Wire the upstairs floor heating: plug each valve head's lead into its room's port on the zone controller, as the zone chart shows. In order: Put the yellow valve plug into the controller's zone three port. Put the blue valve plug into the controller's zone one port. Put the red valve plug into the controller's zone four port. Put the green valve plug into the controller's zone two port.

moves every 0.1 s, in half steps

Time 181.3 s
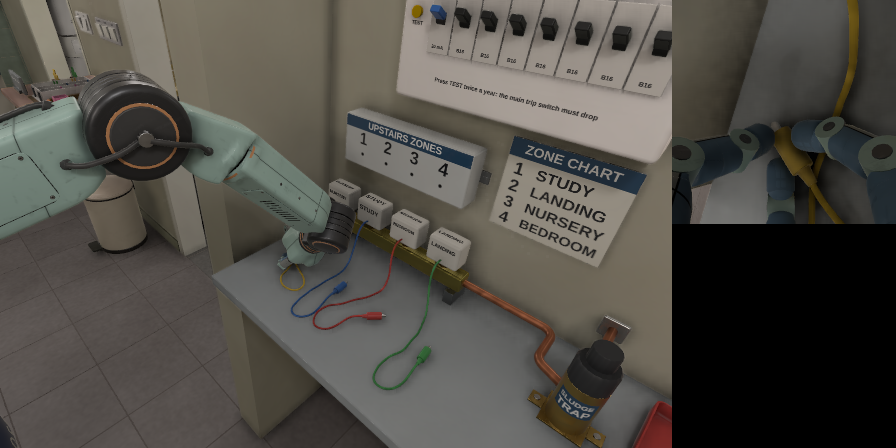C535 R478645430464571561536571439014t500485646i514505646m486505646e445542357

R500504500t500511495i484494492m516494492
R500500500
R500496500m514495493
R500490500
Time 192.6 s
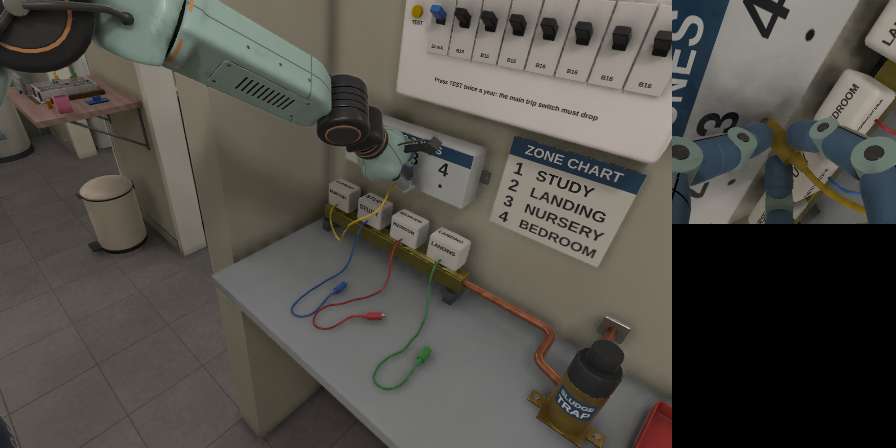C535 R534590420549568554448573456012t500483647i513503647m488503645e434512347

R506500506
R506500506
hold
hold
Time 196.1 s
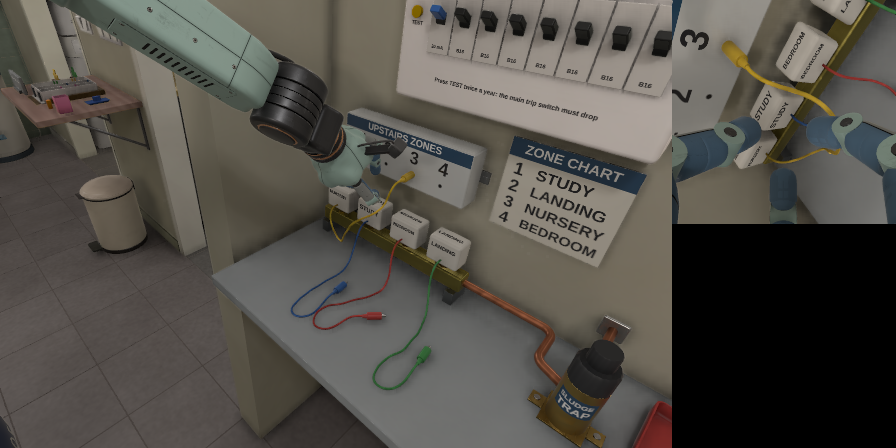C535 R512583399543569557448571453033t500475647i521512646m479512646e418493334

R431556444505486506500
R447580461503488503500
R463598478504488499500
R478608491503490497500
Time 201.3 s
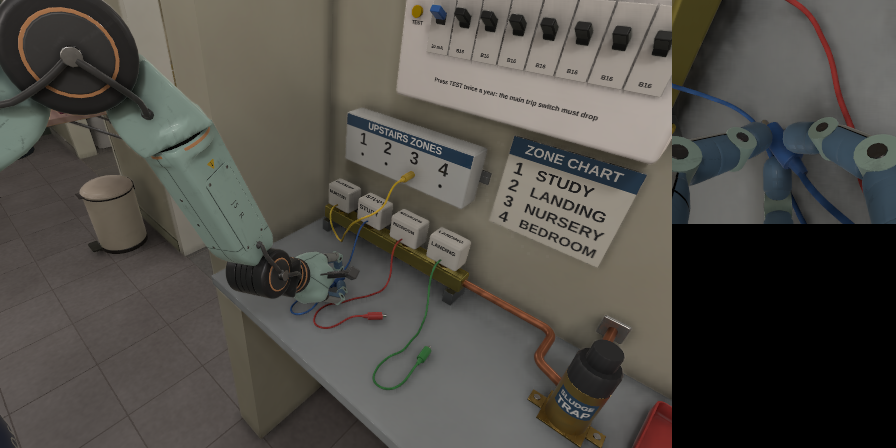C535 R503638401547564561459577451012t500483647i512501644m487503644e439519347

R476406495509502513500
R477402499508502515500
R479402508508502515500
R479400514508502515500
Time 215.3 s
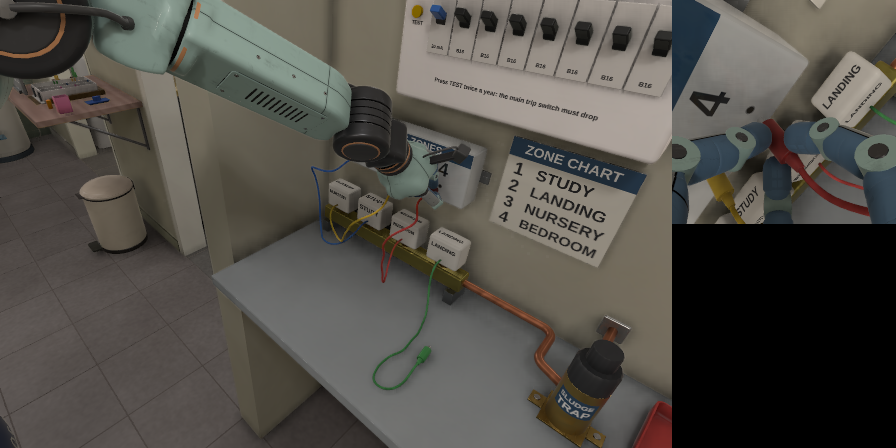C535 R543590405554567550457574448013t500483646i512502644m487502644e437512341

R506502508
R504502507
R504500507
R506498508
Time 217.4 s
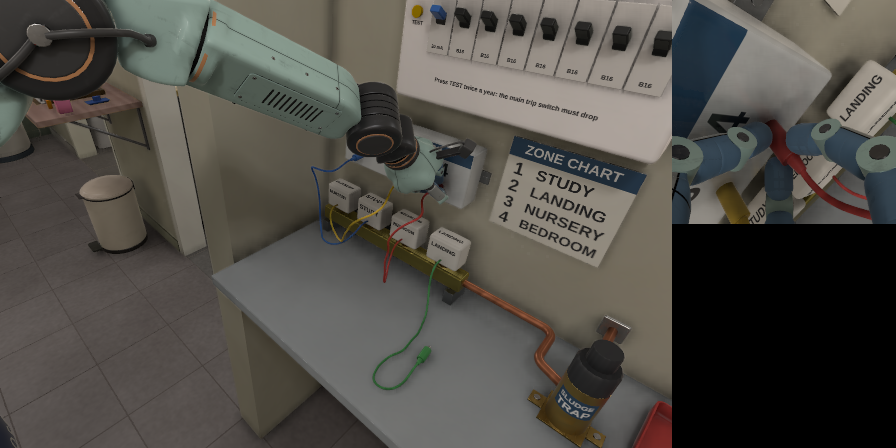C535 R547590410554567550457573448013t500483647i512503644m487504644e439517344

R497502497
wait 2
R500502500i492499497m508499497
Ri500501500m501500500
R498500499t500498500i502501500m498501500
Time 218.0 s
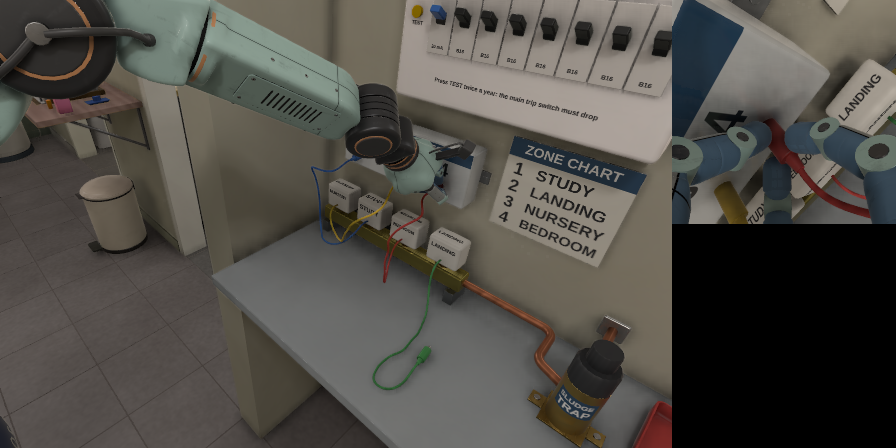C535 R546591409554567550457574448014t500482647i513502644m486503645e439516344

R497500497t500495500i503502500m497503500
R492500491t500492499i507506500m493506500
R486498483i508509501m493508501
R475488472498500501500t500497500i505507502m495506502
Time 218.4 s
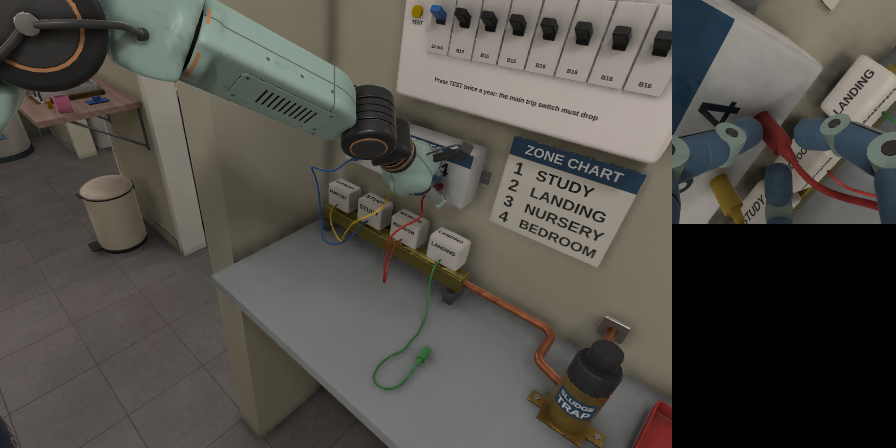C535 R545591407554567550457574448028t500475647i519507645m481508645e438514343

R465476458496502505500m498504502
R455470440498502506500t500501500
R449470422498502506500i500501501
R450478410500500506500m500501500
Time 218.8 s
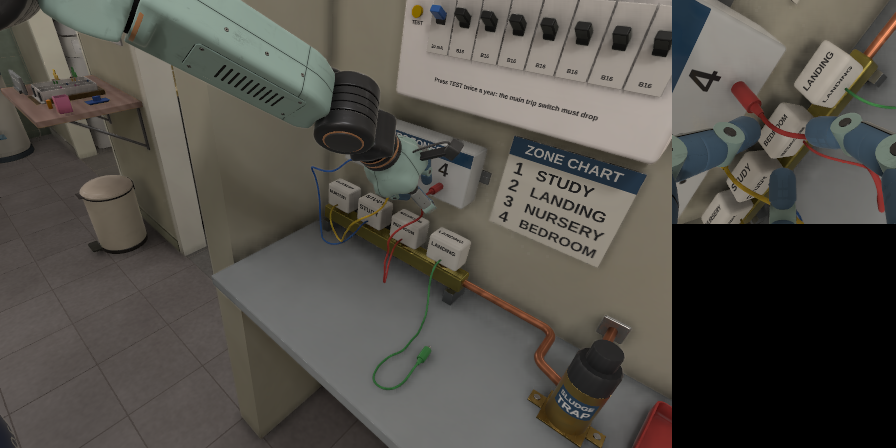C535 R537586397553570549454572447033t500475647i521511646m479511647e430502336

R456490405502500507500
R467510404502502507500
R473526402503502505500
R486546410503502505500
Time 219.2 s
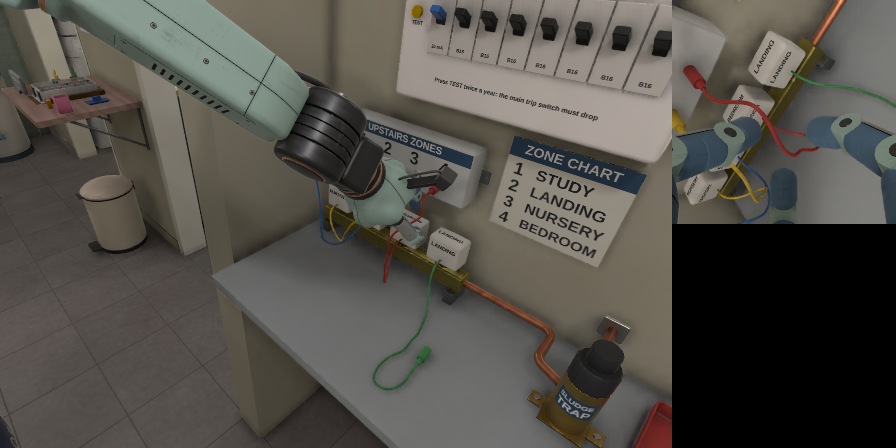C535 R527586373550571550451571449033t500475647i521512647m479512647e424494327

R497564420505502504500
R506580431506502502500
R514588441504502499500
R515594457505502497500
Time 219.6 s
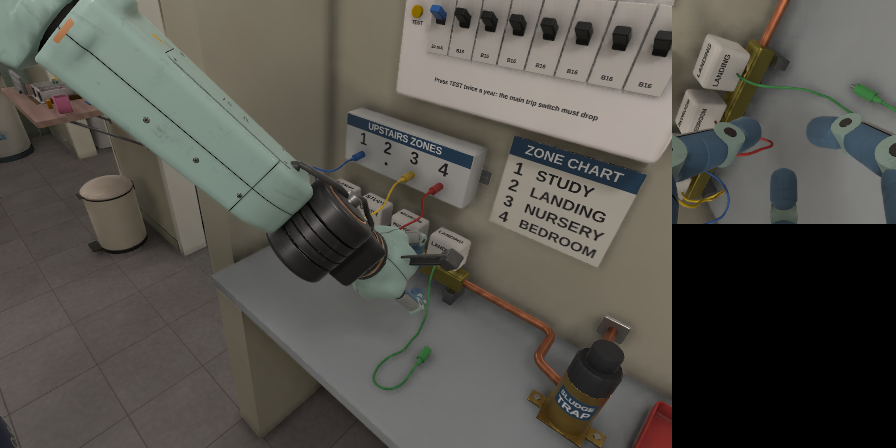C535 R528602358550569552449572453033t500475647i521512647m479512647e432500321

R517598465504500495500
R520602477502500494500
R519600485502500494500
R513594491500500494500
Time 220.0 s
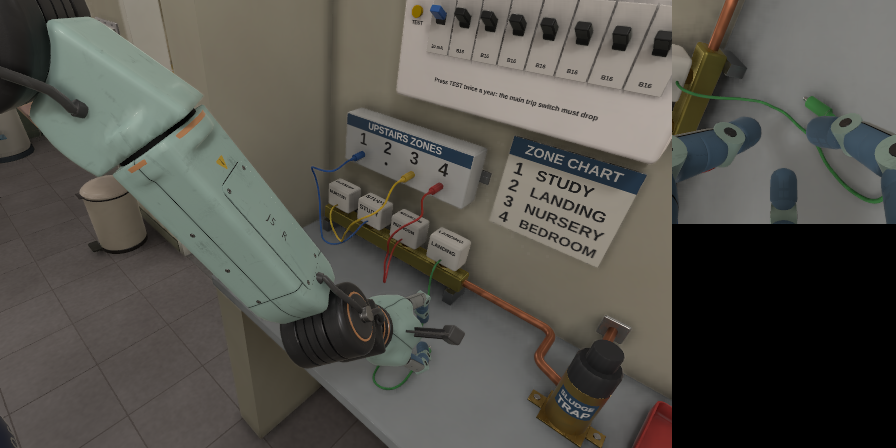C535 R532625352553566554452575455033t500475647i521512647m479512647e446514319

R509576497
R506556500499500498500
R504534501
R499514502
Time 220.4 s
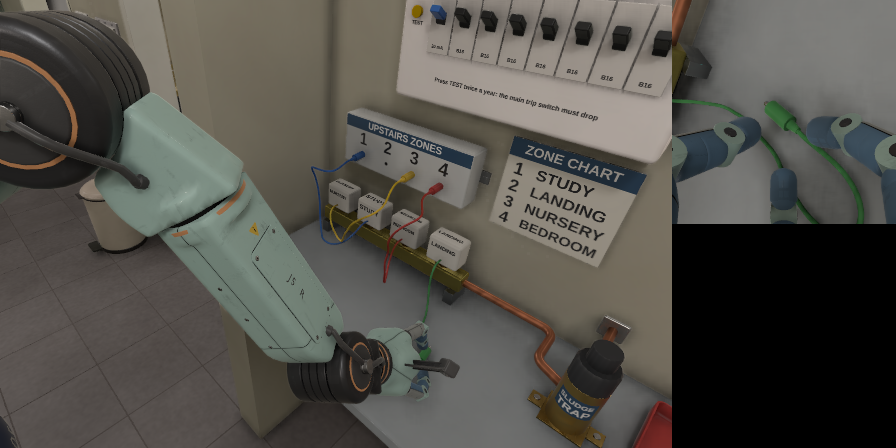C535 R534637352554565553454576454033t500475647i521512647m479512647e452524319

R499504502
hold
hold
R506502506501498498500t500504500i497498500m504498500
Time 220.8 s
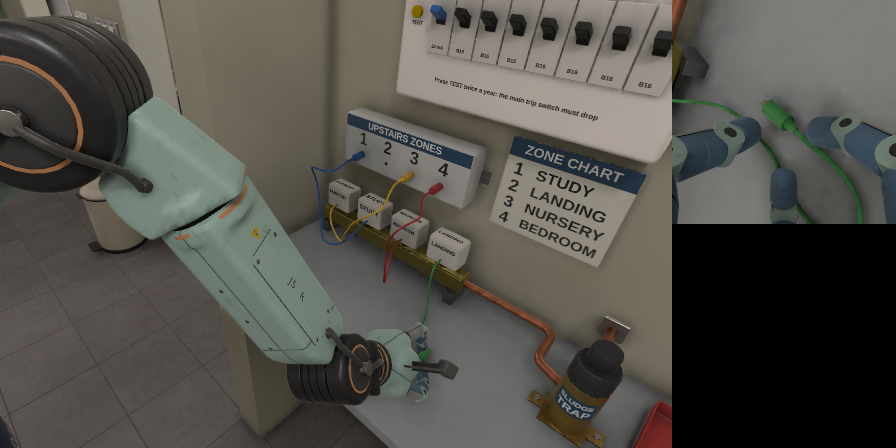C535 R534638352554565553454576454033t500475647i521512647m479512647e452524320

R512506514501496498500t500507497i490495496m509495496
R518514522501492498500t500503500i497498500m503498500
R523518528500490500500t500508497i489494495m511494495
R522524525500492500500t500497501i502501501m498501501
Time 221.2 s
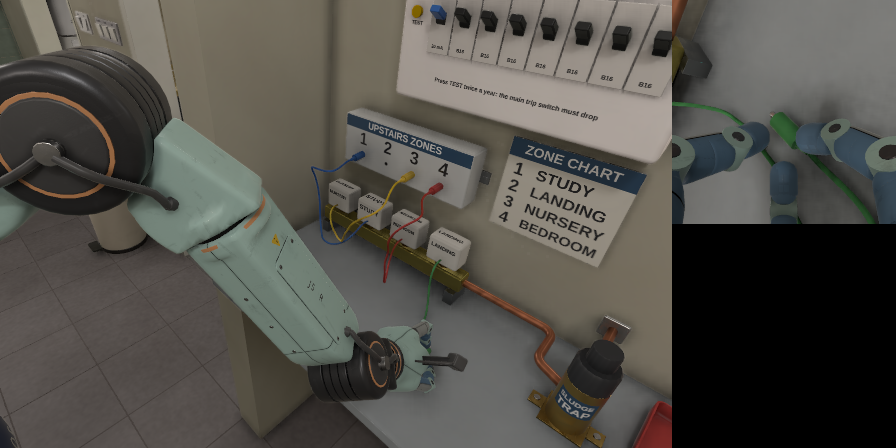C535 R538641358551564557457577452015t500483645i513508644m487507644e454529321

R516526517500494500500t500498501m497502501
R510522509m495503503
R505514504
Ri502501501
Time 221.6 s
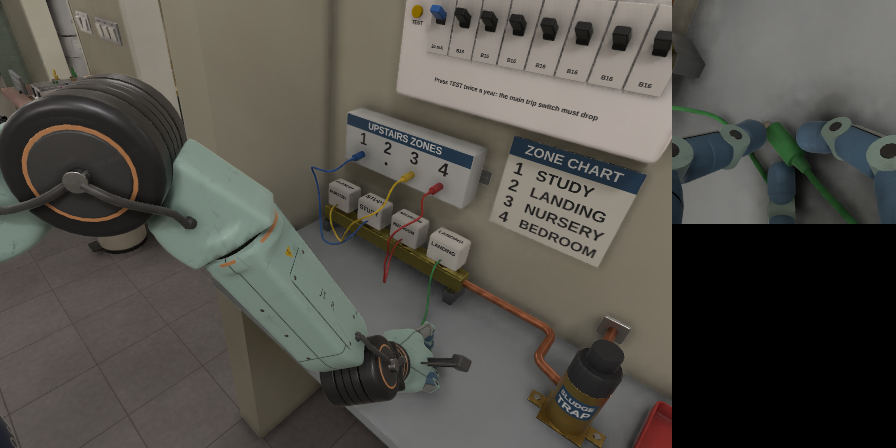C535 R540645359550564558458577451022t500479646i516508645m484507646e456534322

R499506502m498503501
Ri502503502m498504502
Ri503504502m497505502
Rt500504500i492497500m509497500
Ri484493491m516494491
Ri484494491
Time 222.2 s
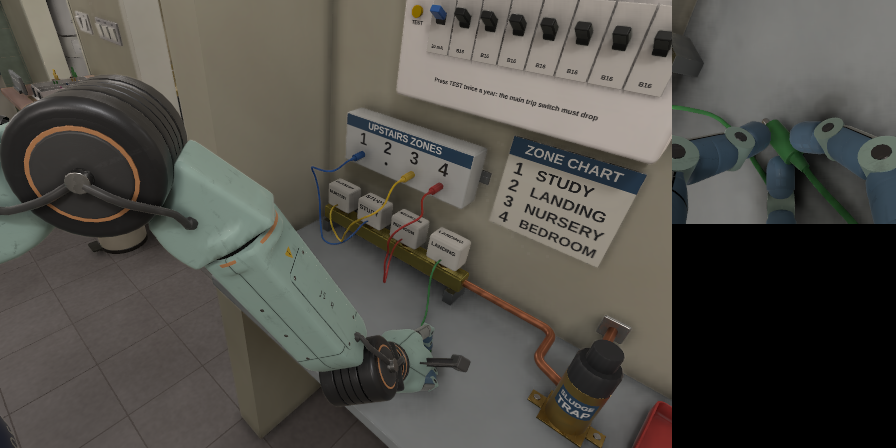C535 R540645360550564558458577451015t500482646i514505646m487505646e456535322

Ri487498492m512498492
Ri488501495m512500495
hold
Rm512500495
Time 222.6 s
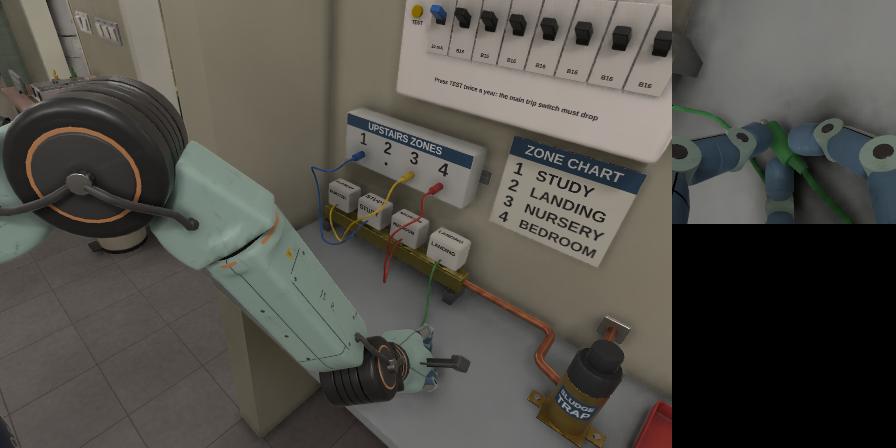C535 R540645360550564558458577451013t500483646i513505644m487504644e457535322

hold
hold
hold
R499486498
R493468496
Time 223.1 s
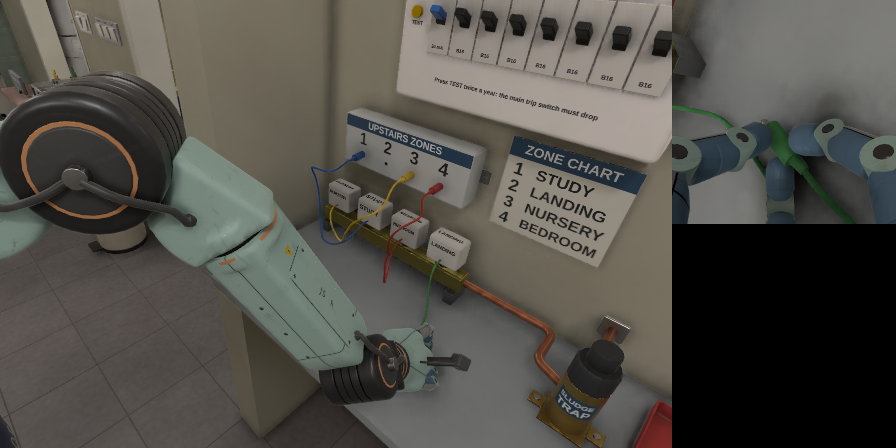C535 R540643359550564558458577451013t500483646i513505644m487504644e456534322

R484440499502502501500
R476418503503504505500
R468410509502506507500
R463410518501506509500
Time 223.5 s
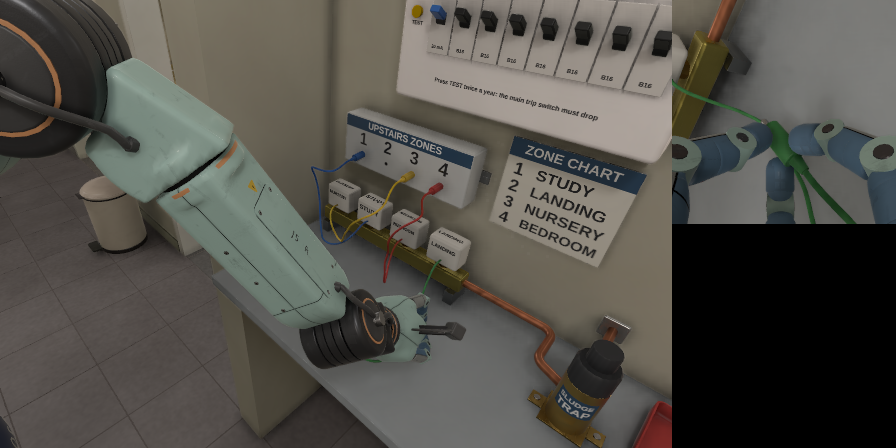C535 R534625361550565557454576454013t500483646i513505644m487504644e449519322

R461410526503504509500
R459412531503502509500
R457416539501502509500
R456418547502502507500
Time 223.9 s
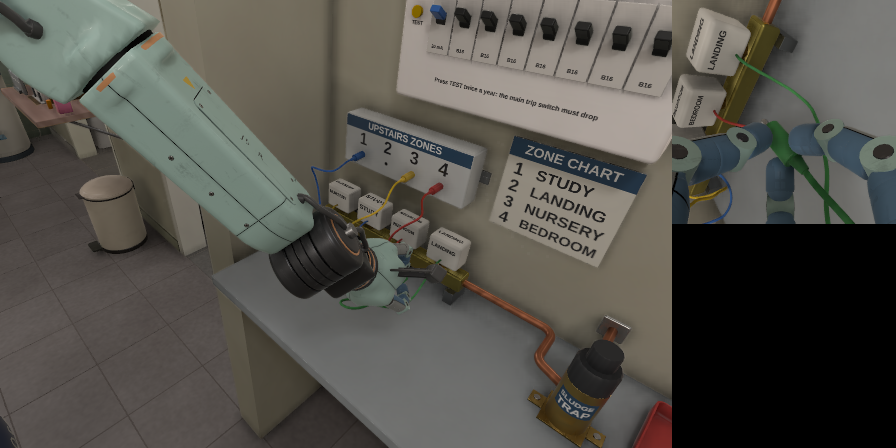C535 R524606368548567557448574457013t500483646i513505644m487504644e435503325

R458424556504502507500
R459428561504502507500
R462436570503500505500
R468444576503498505500
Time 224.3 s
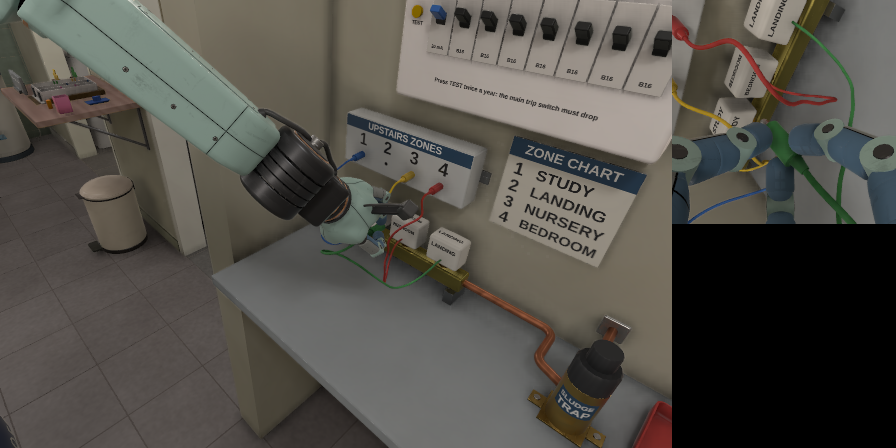C535 R515591382545568558444572459013t500483646i513505644m487504644e423494328

R474452586505498504500
R480462592505498504500
R489476597505496504500
R499488600505496504500
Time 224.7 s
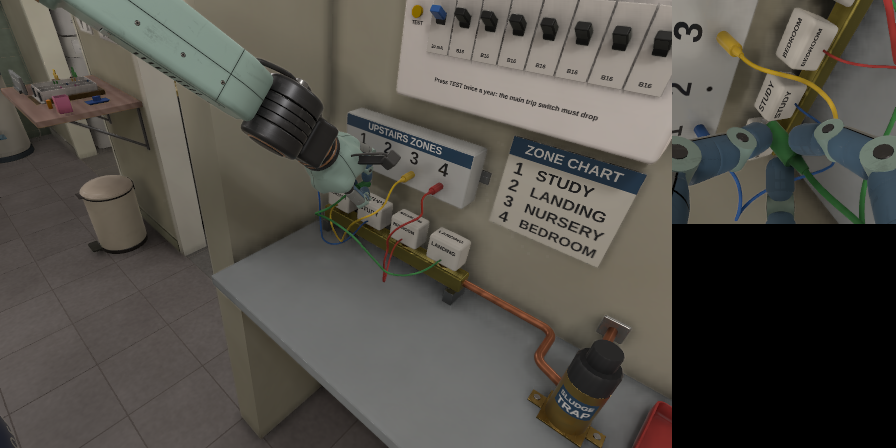C535 R512584403542567561443572460013t500483646i513505644m487504644e419493334

R511502600506498502500
R521512596506500502500
R527522582506500502500
R532524566504500499500
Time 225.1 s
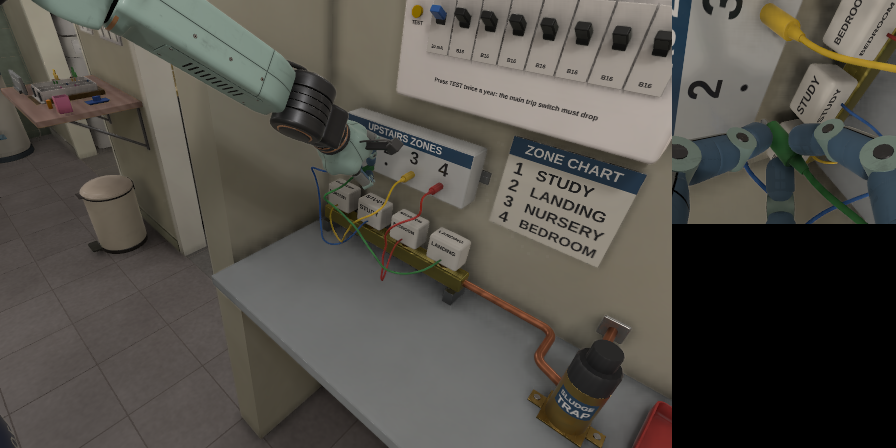C535 R516588423541566563442572462013t500483646i513505644m487505644e425501343

R526520544
R518514522503500497500
R508508509
hold
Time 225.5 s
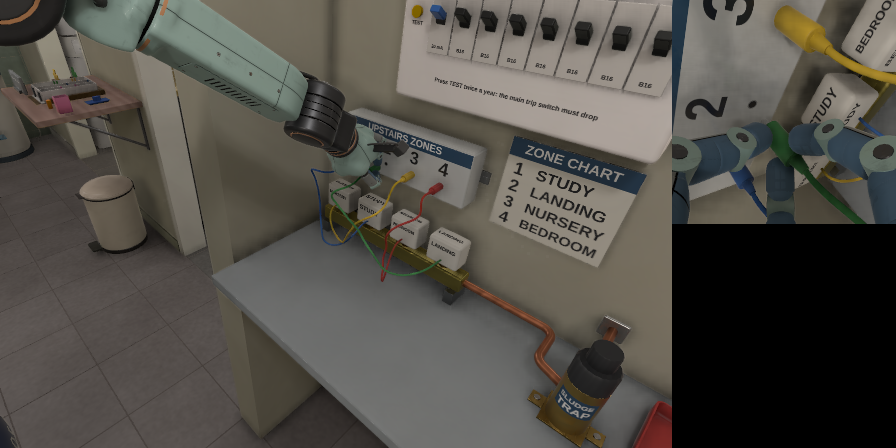C535 R520590428542564564443574463013t500483646i513505644m487505644e429507347

hold
hold
R504500501
R507498504498500501500
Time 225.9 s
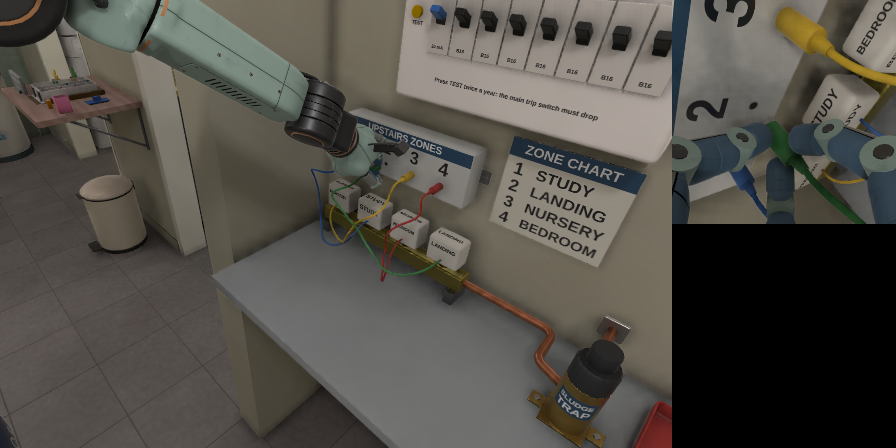C535 R520590428542564564443574463013t500483646i513505644m487505644e429507347

R508500507497500503500
R508500507497500503500
R508498507497500503500
R510498507
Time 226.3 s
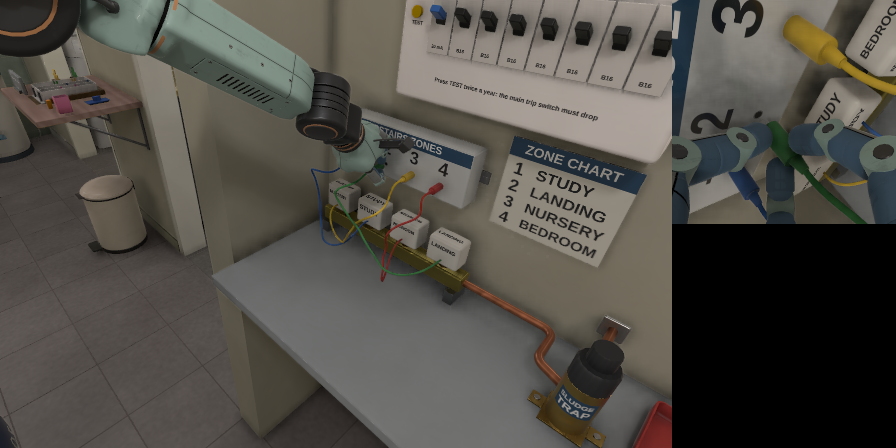C535 R522590429540567562441571461013t500483646i513505644m487505644e430509348

R508500507498500501500
R506502508
R506502508
R503502505
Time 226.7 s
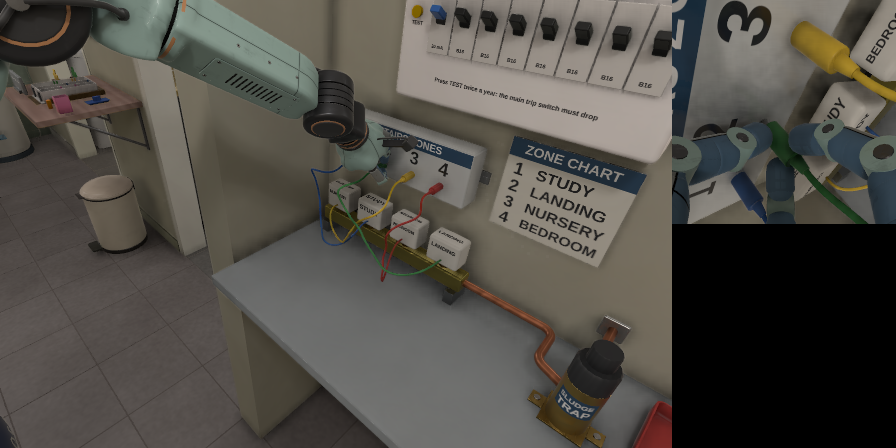C535 R523590431540568562441570460013t500483646i513505644m487505644e431512350

hold
hold
hold
R503500503
R505498504
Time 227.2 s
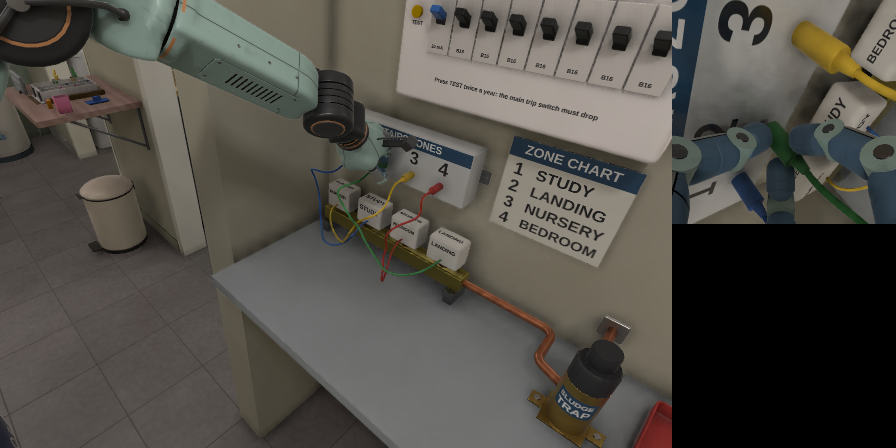C535 R523590431540568562441570461013t500483646i513505644m487505644e431512350

R508498507
R508500509
R508502509
R510500509
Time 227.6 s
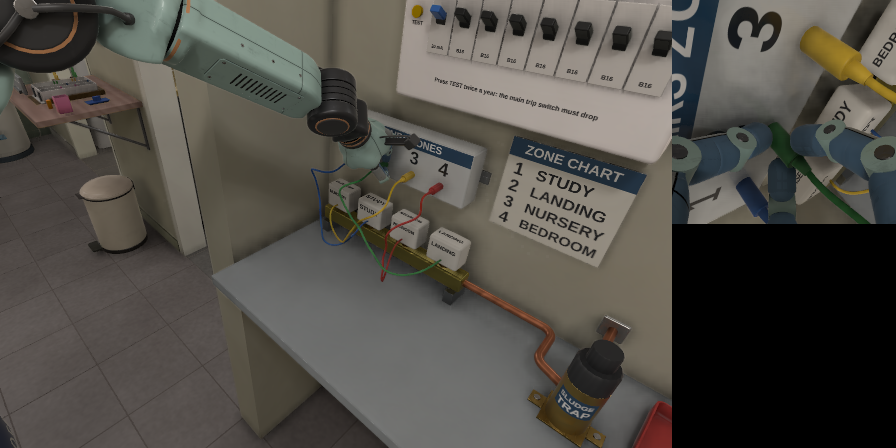C535 R524590432540568562441570460014t500483646i513506644m487506644e432513350

hold
R506500506t500498501
R503502503t500497502
R500502500t500495503
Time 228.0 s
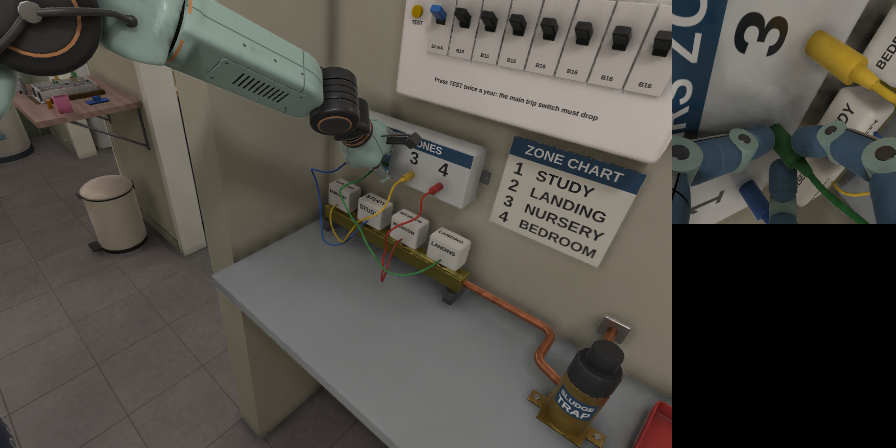C535 R525590432540568562441570460013t500484646i512507644m487507644e432514351

R497502497t500494503i489497495
R497502497t500493502
hold
hold
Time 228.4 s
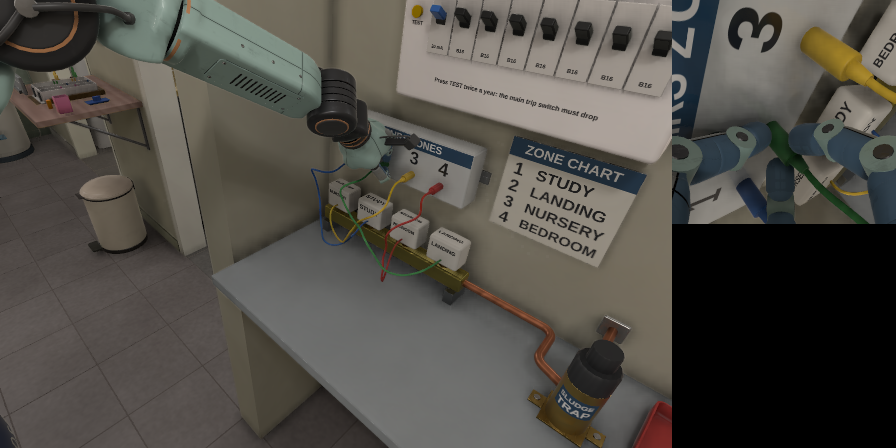C535 R524590432540568562441571461014t500482647i513505644m487505644e432513350

hold
Rt500501500i491498496m510498495
R502500501i496500498m504500498
R501500498t500499500i500501500m499500500
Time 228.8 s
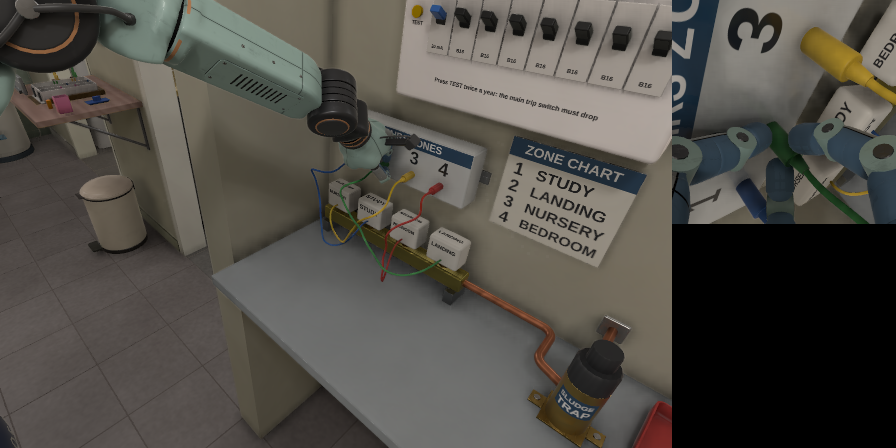C535 R524590432540568562441571461014t500483647i513505644m486505644e432513350

R497500495t500496500i502502500m498502500
R490500491t500494500i504503500m497503500
R484498485t500494500i507505501m494506501
R478488475499502502500i506505502m494506502
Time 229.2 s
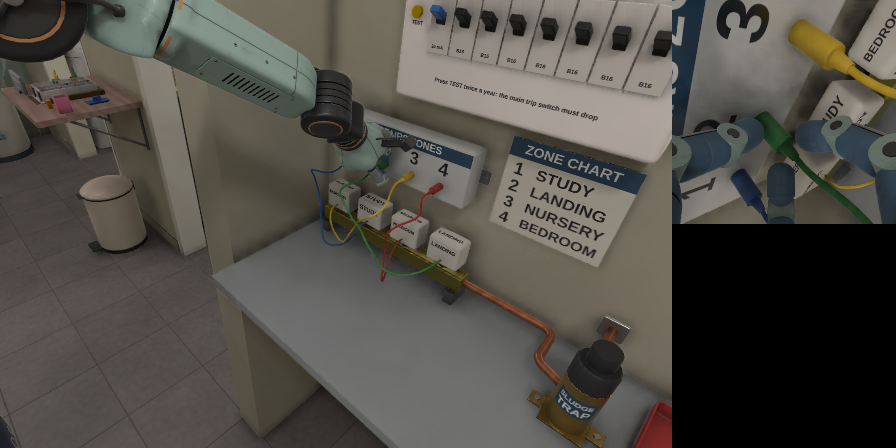C535 R522590429540568562441570461026t500476647i518508645m482508645e431511349

R472476462496504505500i504504502
R468464446496512505500i502503501
R469454432496518505500i501502501
R477448426497524503500
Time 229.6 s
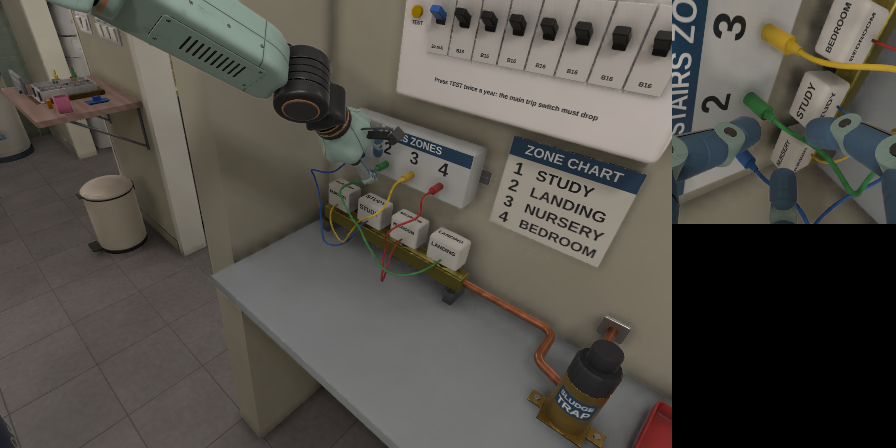C535 R516582419543570557436568465032t500475647i521512646m479512646e423500343

R486448423498528501500
R497450422498528499500
R502450423501528498500
R507454429501524496500
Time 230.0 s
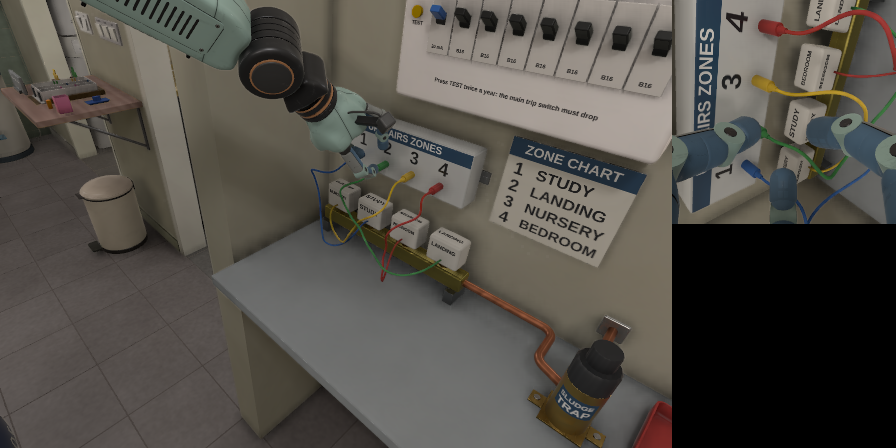C535 R516570399556570545430569481033t500475647i521512647m479512646e412489335

R510460438501520496500
R508474459501514498500
R506484475501508498500
R503494489501504498500
